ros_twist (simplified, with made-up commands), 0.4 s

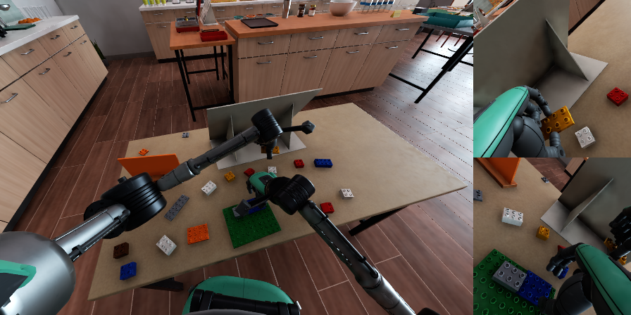R 406 -15 779, 0 1 -100, 89 45 1, 42, tips 15 18 124, 24 75 125, 6 75 125, -10 40 66, -22 39 60. L 567 -50 833, 0 -11 -99, -100 -6 1, 16, tips 17 -26 106, 18 -68 107, 6 -45 63, -10 -43 56, -22 -42 51. Base. Head 7 40. Camera 151 10 1264, 65 9 -75, 12 -99 -2

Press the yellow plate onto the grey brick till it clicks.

right_twist: {linear: {x: 0.000, y: 0.000, z: 0.000}, angular: {x: 0.00, y: 0.00, z: 0.00}}
right_gripper: {position: 0.042}
right_thumb: {thumb_x: 0.000, thumb_y: 0.000, thumb_z: 0.000}
right_index: {index_x: 0.000, index_y: 0.000, index_z: 0.000}
right_middle: {middle_x: 0.000, middle_y: 0.000, middle_z: 0.000}
right_ring: {ring_x: 0.000, ring_y: 0.000, ring_z: 0.000}
right_little: {little_x: 0.000, little_y: 0.000, little_z: 0.000}
left_twist: {linear: {x: 0.001, y: 0.001, z: 0.000}, angular: {x: 0.00, y: 0.00, z: 0.00}}
left_gripper: {position: 0.001}
left_thumb: {thumb_x: 0.000, thumb_y: 0.000, thumb_z: 0.000}
left_index: {index_x: 0.000, index_y: 0.000, index_z: 0.000}
left_middle: {middle_x: 0.000, middle_y: 0.000, middle_z: 0.000}
left_ring: {ring_x: 0.000, ring_y: 0.000, ring_z: 0.000}
left_little: {little_x: 0.000, little_y: 0.000, little_z: 0.000}
cmd_vel: {linear: {x: -0.055, y: -0.012}, angular: {z: 0.200}}
head: {pan: 0.00, tilt: 0.00}
